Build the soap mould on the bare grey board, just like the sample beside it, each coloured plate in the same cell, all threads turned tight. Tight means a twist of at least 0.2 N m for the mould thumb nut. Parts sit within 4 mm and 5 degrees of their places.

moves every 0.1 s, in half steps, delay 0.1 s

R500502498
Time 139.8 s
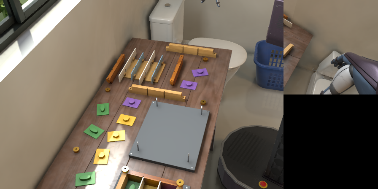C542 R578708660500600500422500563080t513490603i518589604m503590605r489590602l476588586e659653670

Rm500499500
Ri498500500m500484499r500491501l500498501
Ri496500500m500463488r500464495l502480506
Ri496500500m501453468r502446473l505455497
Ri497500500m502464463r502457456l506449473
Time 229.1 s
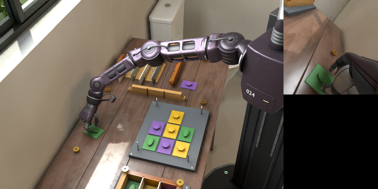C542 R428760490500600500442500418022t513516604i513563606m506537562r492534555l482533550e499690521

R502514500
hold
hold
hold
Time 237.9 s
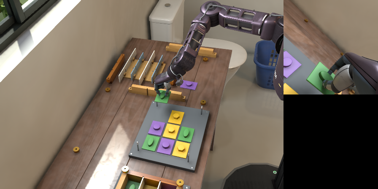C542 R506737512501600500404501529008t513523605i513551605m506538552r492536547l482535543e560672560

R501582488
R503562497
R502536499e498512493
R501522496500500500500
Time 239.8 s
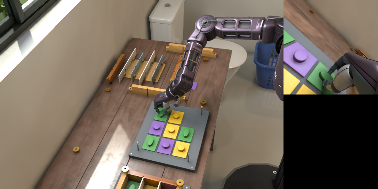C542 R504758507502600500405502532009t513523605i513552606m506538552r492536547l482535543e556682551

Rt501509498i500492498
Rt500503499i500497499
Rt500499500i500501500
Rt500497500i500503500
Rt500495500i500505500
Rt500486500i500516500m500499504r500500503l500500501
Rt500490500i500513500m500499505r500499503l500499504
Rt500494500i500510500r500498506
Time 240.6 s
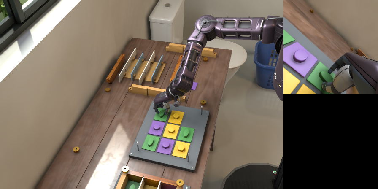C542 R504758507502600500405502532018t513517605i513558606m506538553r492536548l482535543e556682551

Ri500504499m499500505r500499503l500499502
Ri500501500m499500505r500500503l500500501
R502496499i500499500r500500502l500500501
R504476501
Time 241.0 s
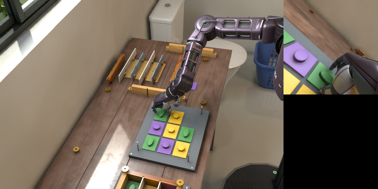C542 R504758507502600500405502532029t513511605i513568605m505537560r492534553l482533547e556682551

R508456510500502500500m500500501r500499502l501499503
R526454537500506500500
R544468564500510500500e533466566
R556486582500512500500e543474575
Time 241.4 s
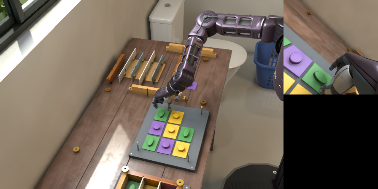C542 R507750512502600500406502535028t513511605i513567606m505537562r492533555l482533550e560677560

R561496587500514502500e551482576
R562502590500516500500e558488576
R561500587502514500500
R559500587502514500500
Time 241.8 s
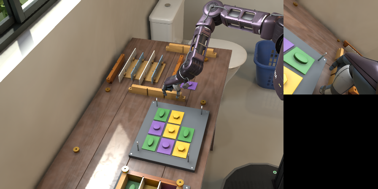C542 R518749527501600499410501543028t513511605i513567606m505537562r492533555l482533550e568675571

R560502589502514500500
R560502589500514500500
R561504587500514500500e588492561
R556516582502514500500e583500549
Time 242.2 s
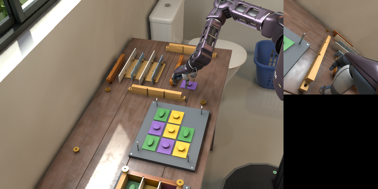C542 R531749547500600499415501552028t513511605i513567606m505537562r492533555l482533550e587675587

R550530574502512500500e571502538
R535544550502508500500e544510521
R517546523500504500500e519520507
R505532505
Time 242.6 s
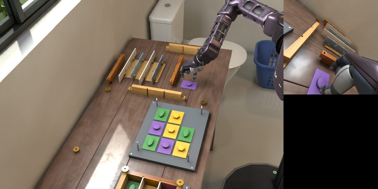C542 R540754560500600500418500557028t513511605i513567606m505537562r492533555l482533550e596676591

hold
R500504498
R500502498
hold
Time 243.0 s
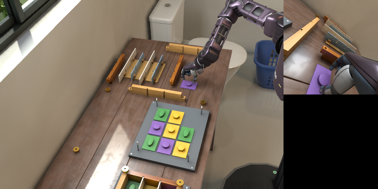C542 R540758561500600500419500558028t513511605i513567606m505537562r492533555l482533550e596679591

R500508498
R501518496
R501524496
R501522496
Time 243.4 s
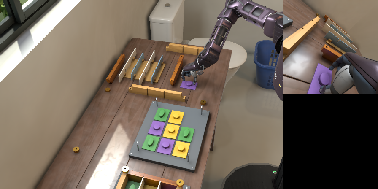C542 R540760561500600500419500558028t513511605i513567606m505537562r492533555l482533550e596679591

R500516498
hold
R500504498
hold
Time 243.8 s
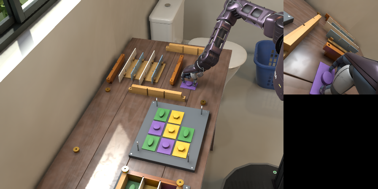C542 R540762560500600500419500558028t513511605i513567606m505537562r492533555l482533550e595681590

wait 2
Rt500505500i500495500
hold
Rt500505500i500495500
Rt500505500i500494500
Rt500504500i500494500
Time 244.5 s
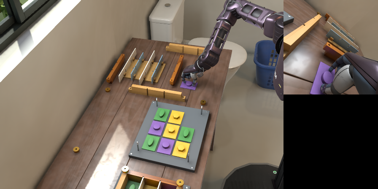C542 R540762560500600500419500558022t513515605i513563606m505537562r492533555l482533550e594681590

Rt500505500i500494500
Rt500505500i500494500
Rt500501499i500497499
Rt500506499i500493498m500500499r500501499l500500499
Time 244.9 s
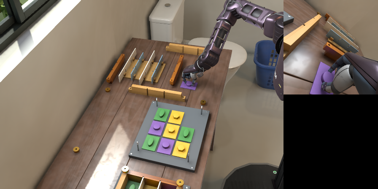C542 R540762560500600500419500558015t513519605i513557606m505537562r492533555l482533550e594681590

Rt501510497i501489496m500500497r500500498l500500498
Rt501512497r500500497
Rt501512497i502490497m500500497l501500498
Rm500500497r500500498l501500498
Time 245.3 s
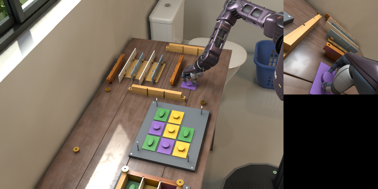C542 R540762560500600500419500558014t513520604i513556605m505537559r492533553l482533548e594681590

Rr500500498
Rm500500497r500500498l500500498
hold
R500488498m500500498r500500498l500500498
R500466498m500500498r500500498
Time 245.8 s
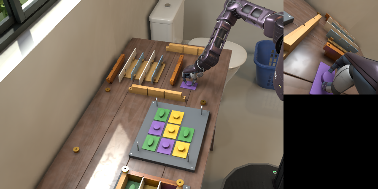C542 R540762560500600500419500558014t513520604i513556605m505537556r492533551l483533546e594681590

R500448484502490500500
R498442458500472500500
R495450435500456500500m500501499r499501499l500501499e501472502
R494464422500446500500e496482499
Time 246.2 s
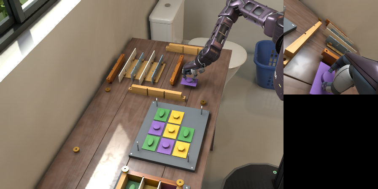C542 R540752556500600500412500548014t513520604i513556605m505537554r492533549l483533544e597677592

R494474416500440500500e491492496
R494480414500438500500
R494480414500438500500
R496478415500440500500
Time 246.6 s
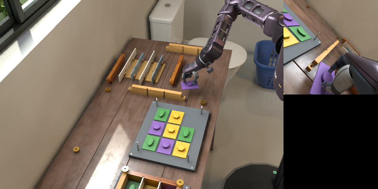C542 R539747542500600500401500515014t513520604i513556605m505538553r491534548l482534544e594676591

R496478417500440498500
R494480414500440498500
R494480414500440500500e457468473
R494480414498440500500e453462466
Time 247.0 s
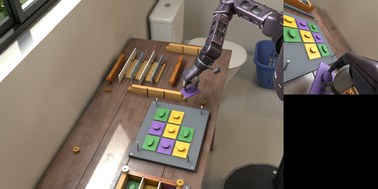C542 R538742525501600501404501473014t513520604i513556605m505538553r491534548l482534544e587673587

R496478415498440500500e452456461
R494478414500440500500e449458455
R495496419500442500500e451474455
R495520420500444500500e447488448
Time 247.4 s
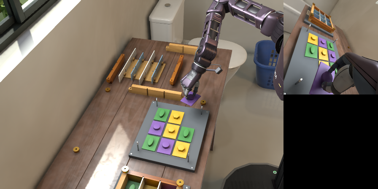C542 R536738508500600501423501436014t513520604i513556605m505538553r491534548l482534544e577666579

R497550437500456500500r500501499l500501499
R499574463500474500500
R501578486
R502560499
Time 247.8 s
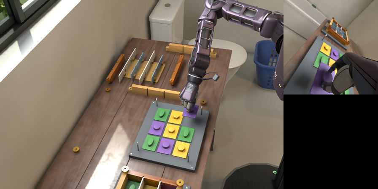C542 R535748496501600502446502416014t513520604i513556605m505538553r492535547l482535543e566672569

R502538500
R502522499
R503514497
R500508498
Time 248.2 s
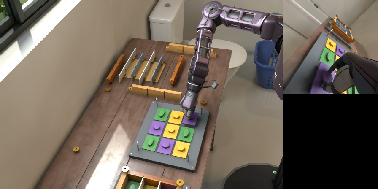C542 R535755496501600501446501416014t513520604i513556605m505538553r492535547l482535543e566676568

R500506498
hold
hold
R502502499
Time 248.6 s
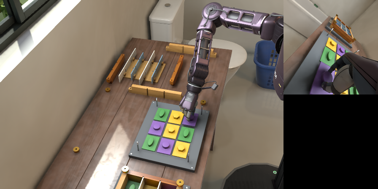C542 R535756496500600501446501416014t513520604i513556605m505538553r492535547l482535543e566677568

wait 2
R502506500
R502512500498500500500
R500514500
R500510500
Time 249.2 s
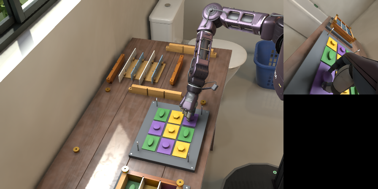C542 R535757496501600500446501416014t513520604i513556605m505538553r492535547l482535543e566678569

hold
R502504499
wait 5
R503504497
hold
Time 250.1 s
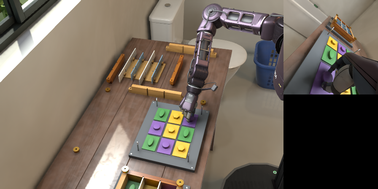C542 R535758497501600500446501416014t513520604i513556605m505538553r492535547l482535543e566679569

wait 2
Rt500506499i500495499r500501500
Rt501500500i500499500r500500499
Rt500498500i500502500r500499500
Rt500496500i500504500r500499500
Rt500494500i500508500m500499502r500500501l500500501
Rt500494500i500509500m500499505r500500505l500499502
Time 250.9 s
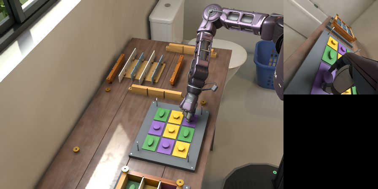C542 R535758496501600500446501416019t512517604i513559605m505538553r492534547l482535543e566679569

Rt500497500i500508500r500499504l500498505
Ri500506500m500500505
R500492498m500500505r500501503
R500474498r500500504
